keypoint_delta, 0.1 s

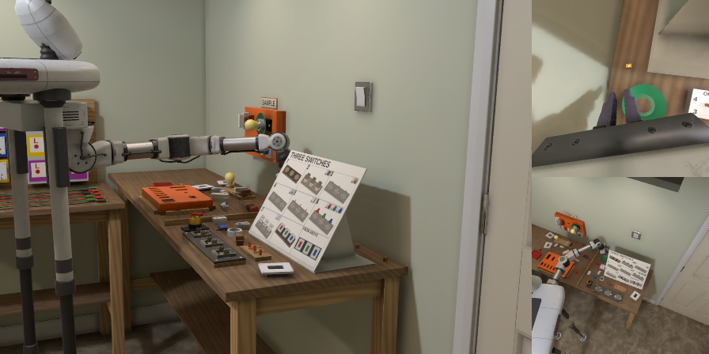R 133 423 1956, 38 90 -22, -69 11 -72, 14. Base. Camera 1348, 0 17 99, 100 -1 0

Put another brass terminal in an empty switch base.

R512503463506497497504500499
